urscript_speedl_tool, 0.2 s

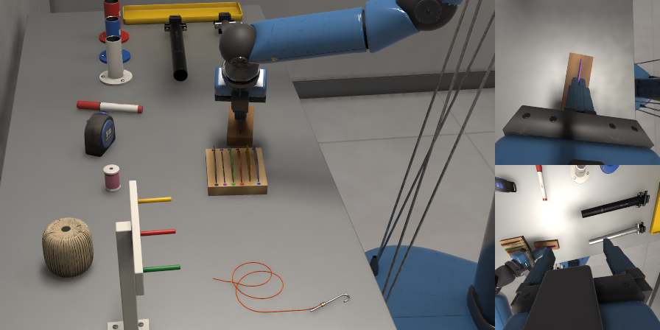R -111 581 1587, 0 100 0, -6 0 100, 94. L 5 807 1405, 1 87 50, 100 0 -3, 0. Camera 854, 1 55 83, 100 -2 0

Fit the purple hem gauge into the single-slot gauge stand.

speedl(in_tool([0.000, 0.000, 0.000, 0.00, 0.00, 0.00]), a=5) # right
rq_move(0) # right
speedl(in_tool([0.000, 0.004, 0.001, 0.00, 0.00, 0.00]), a=5) # left
rq_move(255) # left
